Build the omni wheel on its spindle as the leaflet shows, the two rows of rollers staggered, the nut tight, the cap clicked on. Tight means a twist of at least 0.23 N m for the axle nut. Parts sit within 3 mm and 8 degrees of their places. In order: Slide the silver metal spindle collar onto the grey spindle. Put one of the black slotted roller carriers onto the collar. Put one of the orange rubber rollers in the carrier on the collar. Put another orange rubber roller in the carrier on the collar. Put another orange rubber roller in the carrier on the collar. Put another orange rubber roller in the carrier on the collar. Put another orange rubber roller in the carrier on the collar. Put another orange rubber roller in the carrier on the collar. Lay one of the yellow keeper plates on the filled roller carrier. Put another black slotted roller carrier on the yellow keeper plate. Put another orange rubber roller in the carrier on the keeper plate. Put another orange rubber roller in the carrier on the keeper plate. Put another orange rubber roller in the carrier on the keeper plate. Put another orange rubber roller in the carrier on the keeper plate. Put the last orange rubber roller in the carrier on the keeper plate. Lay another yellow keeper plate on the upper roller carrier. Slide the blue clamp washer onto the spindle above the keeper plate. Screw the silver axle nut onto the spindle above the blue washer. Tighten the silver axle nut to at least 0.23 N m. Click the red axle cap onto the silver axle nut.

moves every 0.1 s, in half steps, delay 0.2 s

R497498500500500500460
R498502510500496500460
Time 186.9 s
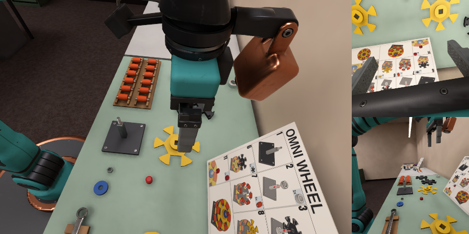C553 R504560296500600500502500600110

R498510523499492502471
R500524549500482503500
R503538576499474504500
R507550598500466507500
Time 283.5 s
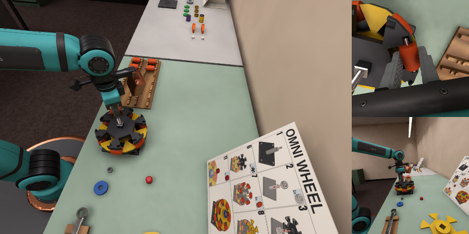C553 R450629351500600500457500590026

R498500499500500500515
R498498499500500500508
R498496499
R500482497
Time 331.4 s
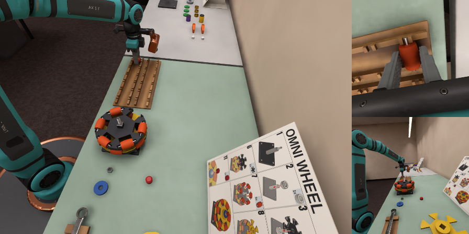C553 R455641445500600500509500600026

R500472497
R500450486500502500500
R501428467500504500500
R506426436500510500500
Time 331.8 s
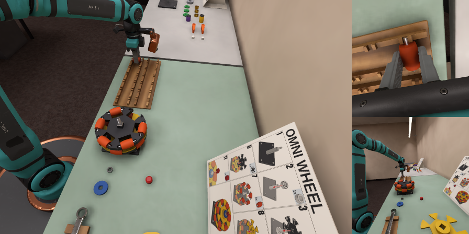C553 R455640445500600500509500600026

R510438402500514500500
R514458375500518500500
R519470362500522500500
R518476356500522500500
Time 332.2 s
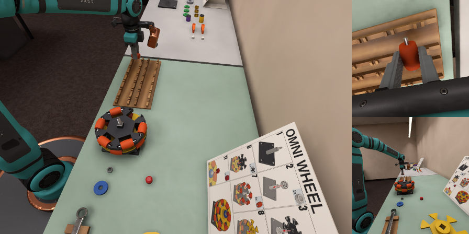C553 R456630437500600500513500599026

R519476354498522499500
R517478353498522499500
R517478353498522499500
R519478354498522499500
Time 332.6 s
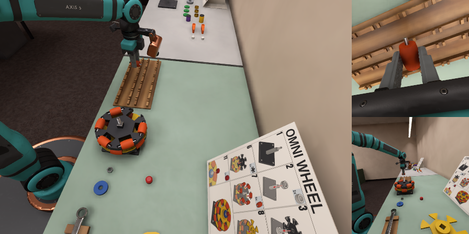C553 R460626415500600501525499597026

R517478353497522500500
R519478354497522500500
R517478353498522499500
R519478354498522499500
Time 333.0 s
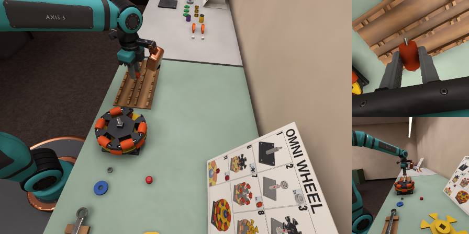C553 R463622392500600501537499593026

R517476353498522499500
R518480359498522499500
R516484369498520499500
R513494394497516500500
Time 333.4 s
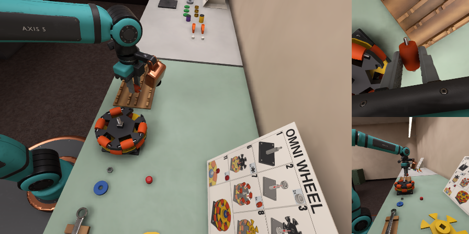C553 R466619369500600501548499588026

R508510430497510500500
R505518462
R501514484498502499500
hold
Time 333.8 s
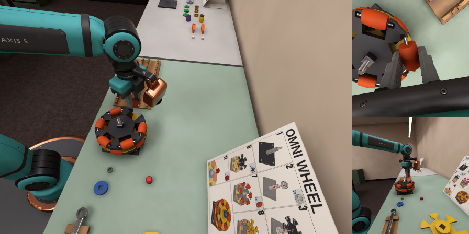C553 R468618351500600501556499583026

hold
hold
hold
hold
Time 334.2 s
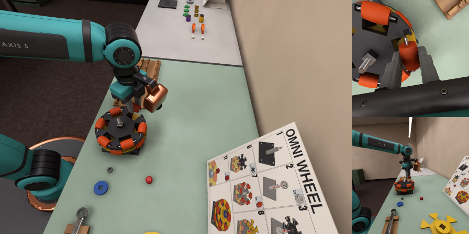C553 R468620349500600500557500582026

hold
R497500500
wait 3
R498508499
R500518500
R500526500
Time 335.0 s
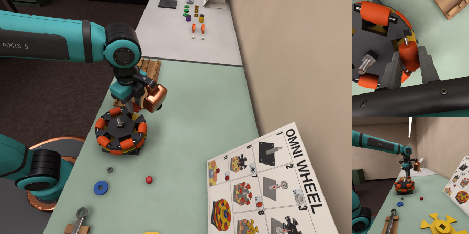C553 R468620349500600500557500582026

R498526499
R497524500
R497524500
R497522500
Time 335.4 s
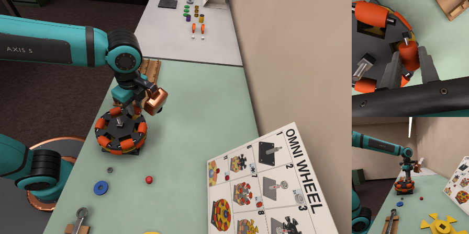C553 R468624349500600500557500582026

R498518499
R498512499
hold
hold
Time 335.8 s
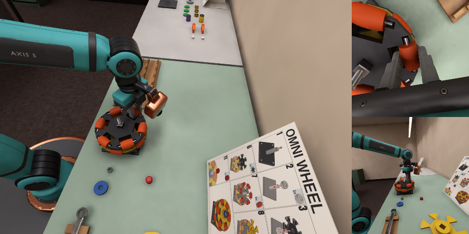C553 R468628349500600500557500582026

hold
hold
R498498499500500500515
R498498499500500500508
hold
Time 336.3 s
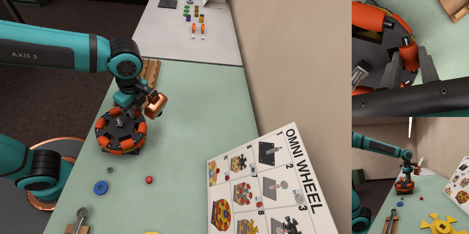C553 R468629349500600500557500582026

hold
R497490500
R499474502
R499450494
R501424484500498500500
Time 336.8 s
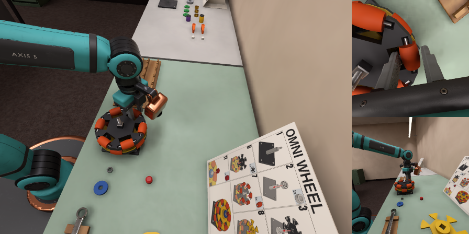C553 R468629349500600500557500582034

R507424456500494500500
R515446420500488500500
R520476387500482500500
R523498370500480500500
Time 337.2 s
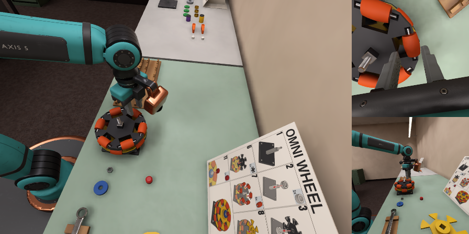C553 R469619347500600500556500583034

R523510362498478499500
R524516361498478499500
R525518359498478499536
R524518358497478500500
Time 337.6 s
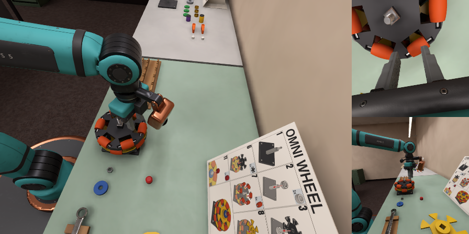C553 R472617331500600501549499587034

R524518358497478500500
R524518358497478500500
R525518359498478499500
R525520359498478499500
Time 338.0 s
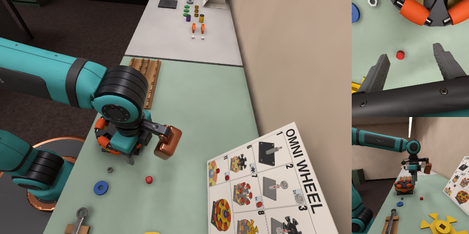C553 R477620306500600501536499593070

R524520358498478499500
R524520358498478499500
R525518359498478499500
R525520359497478500500
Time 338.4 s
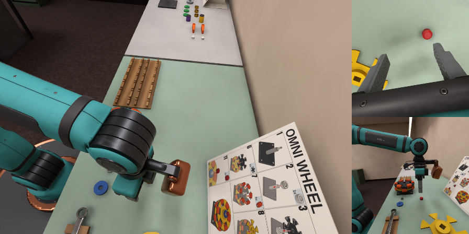C553 R481623284500600501525499597070

R525520359497478500500
R525520359497478500500
R523528370498480499500
R518544391498484499500
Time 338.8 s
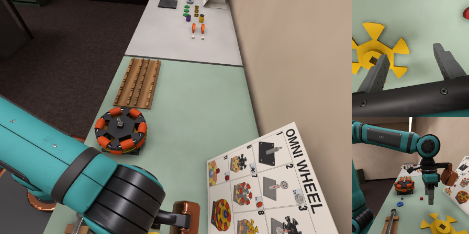C553 R485626261500600501513499599070

R512552420498488499500
R506550453
R503538478497496500500
hold
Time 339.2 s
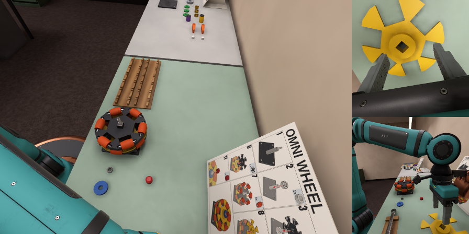C553 R488632243500600501504499600070

hold
R499502502
hold
hold
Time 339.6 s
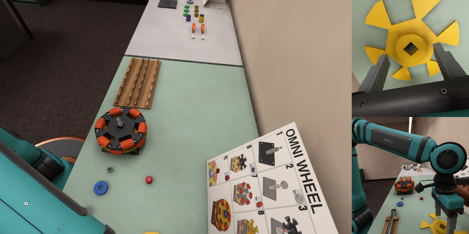C553 R489637240500600500502500600070

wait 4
R498496503
hold
hold
R498512503
R498526503
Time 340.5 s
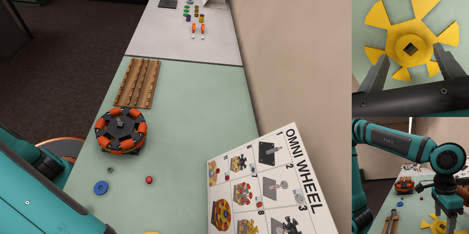C553 R489637240500600500502500600070

R498534503
R499532502
R499520502
R499510502
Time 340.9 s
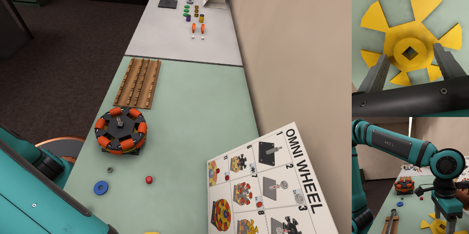C553 R489642240500600500502500600070

hold
hold
R499498502498500499460
R499498502500500500460
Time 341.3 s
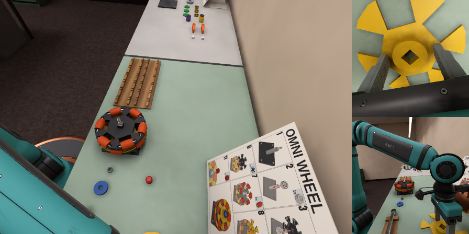C553 R489644240500600500502500600070

R499496502500500500460
R499496502500500500490
R499494502500500500490
R498480503500500500490
R498462503
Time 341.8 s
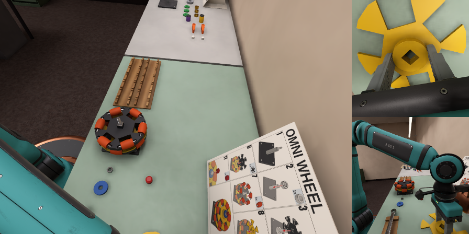C553 R489644240500600500502500600051

R496432509498498499500
R491408520500494500500
R483394545500488500500
R475394570500480500500
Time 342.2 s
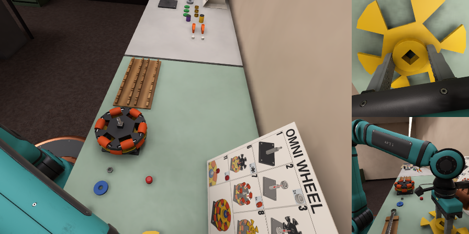C553 R489639241500600500502500600051

R467412596500474500500
R460434616500468500500
R457454628500464500500
R453464633502462501500
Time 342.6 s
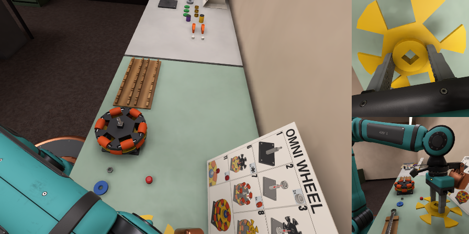C553 R486623250500600500492500600051

R452470635503462500500
R452472635503462500500
R454472636503462500500
R454474636502462501500
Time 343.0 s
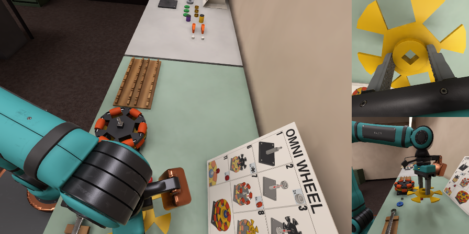C553 R479617270500600499472501596051

R454474636502462501500
R454474636502462501500
R453474638503462500500
R453472638503462500500
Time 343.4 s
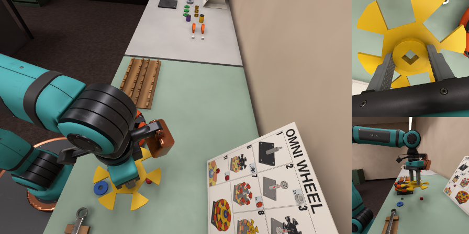C553 R472613292500600499453501588051

R451474637503462500500
R453474633502462501500
R456478626502464501500
R462486610502468501500
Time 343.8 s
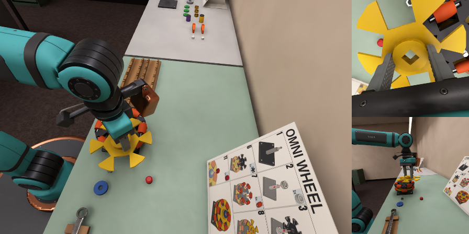C553 R466609311500600499437501578051

R473502581503478500500
R483514549503486500500
R490516525
hold
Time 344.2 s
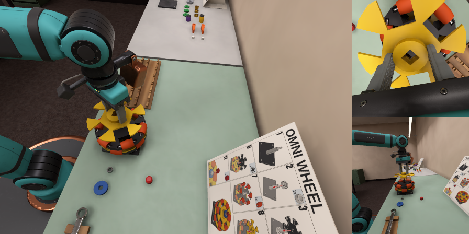C553 R459607332500600499423500563051

hold
hold
hold
hold
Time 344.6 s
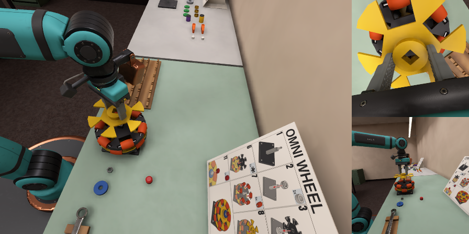C553 R458609335500600500421500561051

hold
R498498499
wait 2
R498510496500498500500
R498526496
R497542498
R498550499
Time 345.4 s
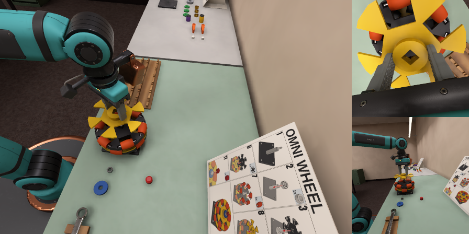C553 R458610334500600500421500561051

R498548499
R497544500
R497534500
R497530500
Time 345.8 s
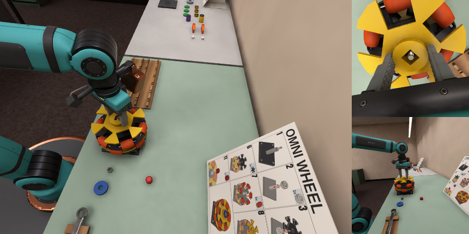C553 R458618334500600500420500560051

R500524500
R498524499
hold
hold
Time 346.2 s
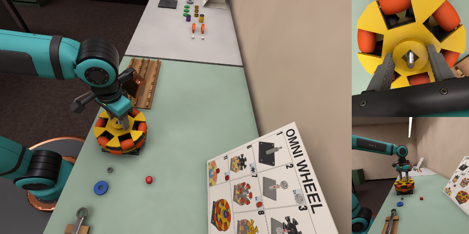C553 R458623334500600500420500560051

R498500499
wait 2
R498498499500498500514
R498498499500498500513
hold
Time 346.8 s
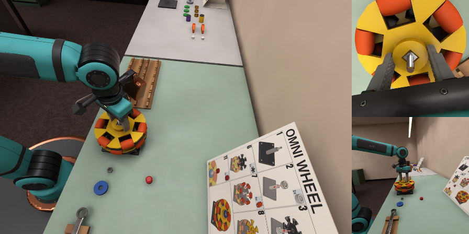C553 R458624334500600500420500560051

hold
R497490500
R498472499
R497454493498508499500
R494438484500520500500
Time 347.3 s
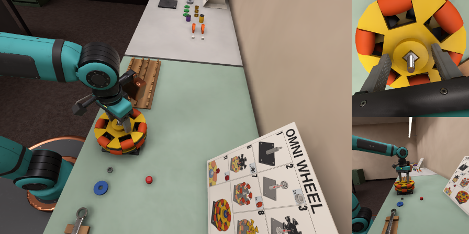C553 R458624334500600500420500560064

R491442471500534500500
R489456463500542500500
R488476458500548500500
R489490456500550500500
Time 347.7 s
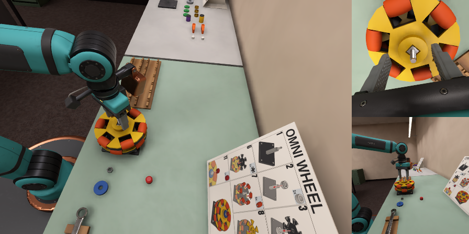C553 R457616332500600500425500566064

R488498455500552500500
R488502455498552499500
R488502455498552499500
R488504455498552499500
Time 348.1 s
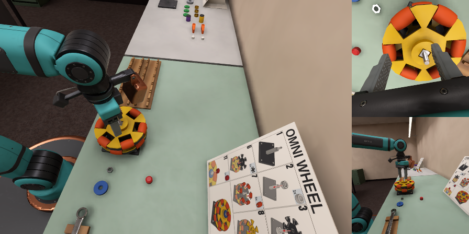C553 R456614325500600501446499584064

R488504455500552500500
R486504454499552502500
R488504455499552502496
R488504455497552500500
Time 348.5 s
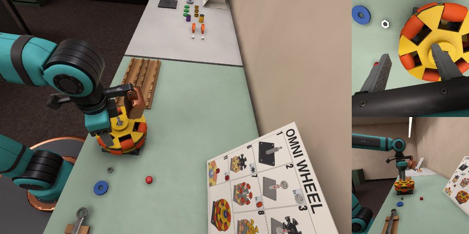C553 R454614318500600500473500596064

R488506455498552499500
R488506455498552499500
R488508455500552500500
R488510455500552500500
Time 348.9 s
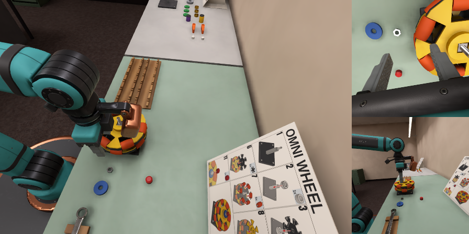C553 R452615311500600500502500600060

R488512455500552500500
R488516455498552499500
R488522455497552500500
R488528455497552500500
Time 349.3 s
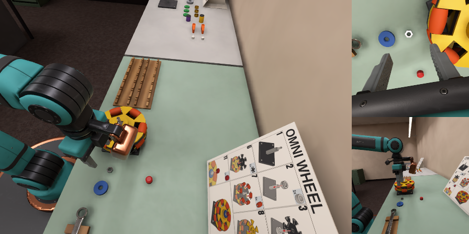C553 R451617304500600501530499595060

R488536455500552500500
R488548455500552500500
R488564458500548500500
R489582463498542499500
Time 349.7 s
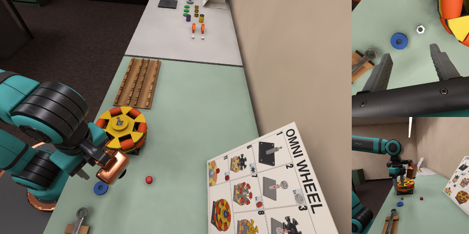C553 R449621296500600500557500582060

R492586473498532499500
R494574484
R496550492
R497526498
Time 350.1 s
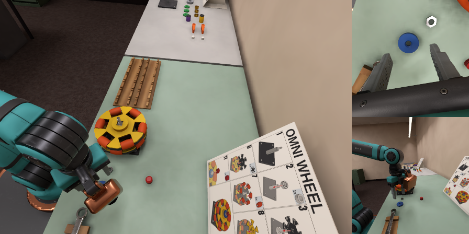C553 R448633290500600500575500566060

hold
R497502500500500500500
hold
hold
